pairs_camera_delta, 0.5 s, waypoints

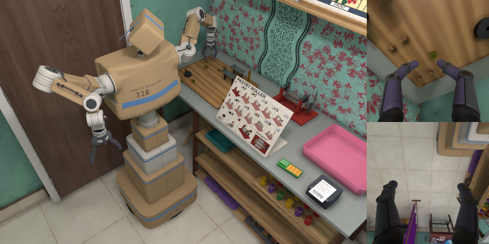R -367 153 1458, 2 72 69, 80 -42 42, 126, tips 0 -74 146, 0 74 147. L 194 -481 2283, 2 73 69, -99 9 -7, 38, tips 0 27 146, 0 -27 146. Base. Camera 1345, -2 -72 -69

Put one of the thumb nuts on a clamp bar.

R: position x=+0 y=+0 z=+0 rotation rx=+0.0 ry=-0.1 rz=+0.1 | L: position x=-22 y=+11 z=+29 rotation rx=+0.6 ry=-5.4 rz=-5.3 grip=+1 thumb thumb_x=+0 thumb_y=+0 thumb_z=+0 index index_x=+0 index_y=+0 index_z=+0 | base forward=+0 left=+0 turn_left=+0.0
